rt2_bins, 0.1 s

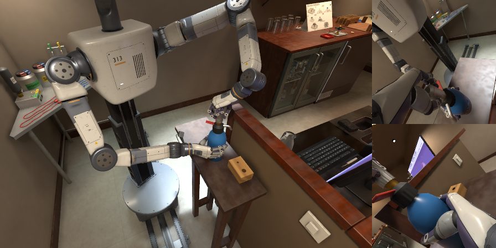R 419 231 109, 0 100 -8, 100 0 0, 89, tips 15 -3 125, 21 103 124, 4 99 126, -12 101 123, -28 105 101. L 423 228 279, 0 0 -100, 83 56 0, 25, tips 16 -27 124, 24 -66 126, 6 -67 125, -10 -41 57, -21 -41 52. Base. Camera 812 -323 820, -56 50 -66, 68 73 -3

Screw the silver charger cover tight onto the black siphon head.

0 128 128 128 128 128 128 58 128 128 128 128 128 128 128 128 128 128 128 128 128 128 128 128 128 128 127 128 120 189 128 133 129 128 125 128 128 126 128 128 128 128 128 128 128 128 128 128
